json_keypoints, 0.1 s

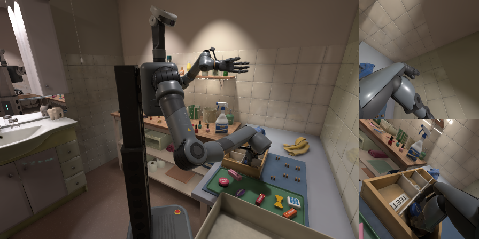R 504 -173 52, 4 13 -99, 47 87 13, 19, tips 18 21 124, 25 69 125, 6 45 63, -14 42 56. L 532 66 567, 59 -79 14, -79 -54 30, 96, tips 17 13 122, 29 -106 123, 6 -107 125, -18 -107 121. Base. Camera 32 -875 552, 13 94 -32, 99 -14 -1
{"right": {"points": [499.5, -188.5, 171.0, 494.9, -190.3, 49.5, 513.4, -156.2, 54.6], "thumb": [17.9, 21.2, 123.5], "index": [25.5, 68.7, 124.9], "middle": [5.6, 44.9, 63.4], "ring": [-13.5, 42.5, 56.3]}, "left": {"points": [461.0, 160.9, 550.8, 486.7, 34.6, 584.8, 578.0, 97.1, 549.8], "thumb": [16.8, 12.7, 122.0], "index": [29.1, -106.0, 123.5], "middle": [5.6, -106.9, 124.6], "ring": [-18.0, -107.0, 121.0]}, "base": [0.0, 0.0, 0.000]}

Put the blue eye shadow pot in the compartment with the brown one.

{"right": {"points": [499.5, -188.4, 156.8, 498.6, -183.7, 36.3, 510.0, -162.7, 39.5], "thumb": [21.0, 37.6, 120.3], "index": [24.5, 53.7, 120.8], "middle": [5.6, 45.0, 63.4], "ring": [-13.4, 42.5, 56.3]}, "left": {"points": [460.5, 160.9, 551.0, 486.2, 34.6, 585.0, 577.5, 97.1, 550.1]}, "base": [0.1, 0.0, 0.000]}
